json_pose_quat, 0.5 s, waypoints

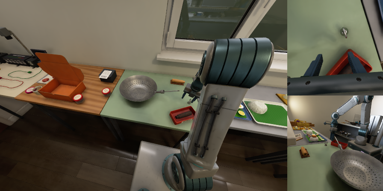R 499 -56 90, 7 5 -100, -33 -94 -7, 60. Base. Camera 0 167 635, 64 14 -75, 21 -98 0
{"arm": {"position": [0.499, -0.056, 0.090], "rotation": [0.032, -0.985, 0.167, -0.032], "gripper": 0.060}, "base": [0.000, 0.000, 0.000]}

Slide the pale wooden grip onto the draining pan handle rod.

{"arm": {"position": [0.624, -0.059, 0.094], "rotation": [0.057, -0.951, -0.290, -0.085], "gripper": 0.063}}
